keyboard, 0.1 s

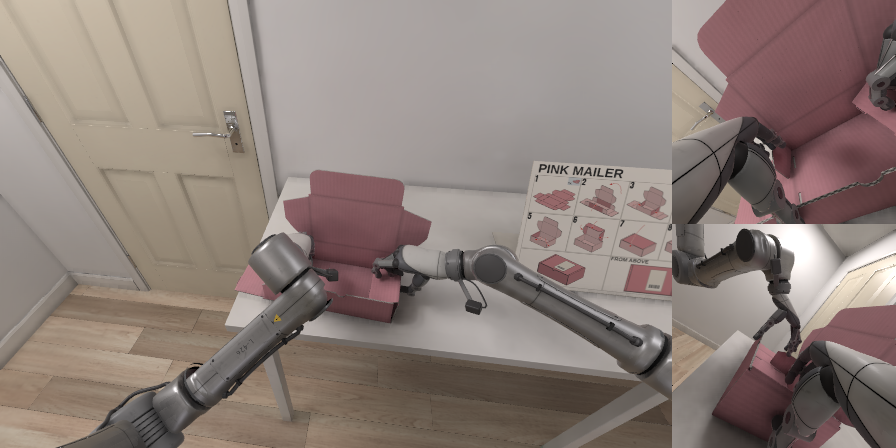R 118 590 452, -45 88 18, -82 -48 30, 31, tips 14 18 123, 17 80 123, 7 49 87, -11 44 68. L -71 572 471, 0 99 14, -5 14 -99, 101, tips 9 5 135, 25 -108 136, 6 -116 133, -11 -106 131. Base. Camera 644, 0 67 74, 100 0 0

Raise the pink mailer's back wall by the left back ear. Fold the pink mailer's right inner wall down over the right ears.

R> d3 r5 s1 k1 l3 x9 thumb -1 2 -1 index 0 -2 -1 ring 0 1 -2 L> x14
